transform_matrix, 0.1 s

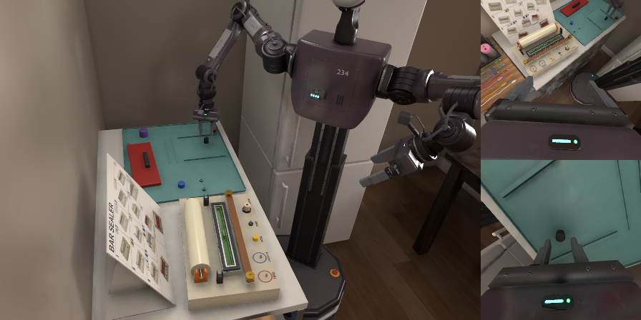R 39 -537 938, 0 0 -100, 35 -94 0, 39. L 469 217 1288, -2 -67 -74, -100 3 0, 110. Base. Camera 1319 244 1830, -75 -35 -57, -46 89 6
right matrix: 0.937 0.350 -0.003 0.039 0.350 -0.937 0.000 -0.537 -0.003 -0.001 -1.000 0.938; gripper: 0.039
left matrix: -0.023 -1.000 -0.021 0.469 -0.739 0.031 -0.673 0.217 0.673 0.000 -0.740 1.288; gripper: 0.110
base: 0.000 0.000 0.000

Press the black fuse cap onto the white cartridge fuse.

right matrix: 0.937 0.350 -0.003 0.040 0.350 -0.937 0.001 -0.535 -0.003 -0.002 -1.000 0.938
left matrix: -0.022 -1.000 -0.022 0.469 -0.739 0.031 -0.673 0.217 0.674 0.001 -0.739 1.288
